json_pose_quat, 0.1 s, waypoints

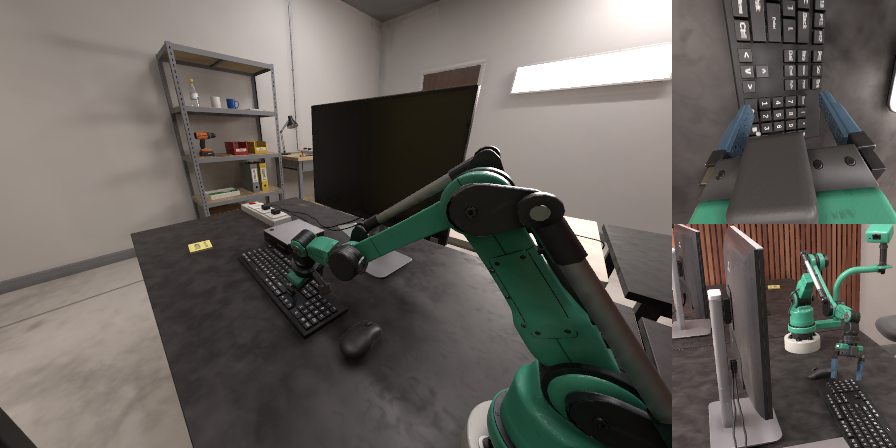R 438 15 71, 35 -23 -91, 8 -96 28, 76. Camera 66 275 424, 66 -65 -38, -70 -72 0
{"arm": {"position": [0.438, 0.015, 0.071], "rotation": [0.130, 0.974, 0.062, 0.174], "gripper": 0.076}}

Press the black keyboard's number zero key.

{"arm": {"position": [0.434, 0.015, 0.094]}}
